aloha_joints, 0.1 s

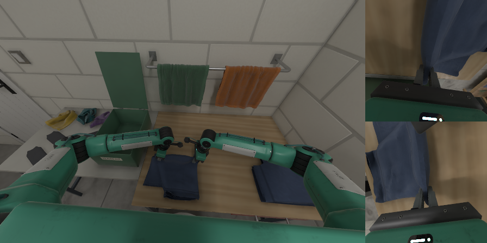R joints 56 31 -87 103 67 -69 -18, 475 -39 867, -7 26 -96, 100 -1 -7, 11. L joints 55 33 -85 103 57 -98 -20, 477 167 864, -8 26 -96, -100 1 9, 13. Torso joints 764. Base. Camera 136 6 1555, 68 5 -73, 7 -100 0
[0.951, 0.579, -1.482, 1.798, 0.996, -1.716, -0.355, 0.12, 0.973, 0.539, -1.512, 1.796, 1.163, -1.213, -0.315, 0.10, 0.764, 0.000, 0.000, 0.000]

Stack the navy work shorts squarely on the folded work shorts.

[0.967, 0.592, -1.468, 1.850, 1.011, -1.756, -0.328, 0.07, 0.993, 0.556, -1.499, 1.856, 1.164, -1.244, -0.278, 0.05, 0.764, 0.000, 0.000, 0.000]
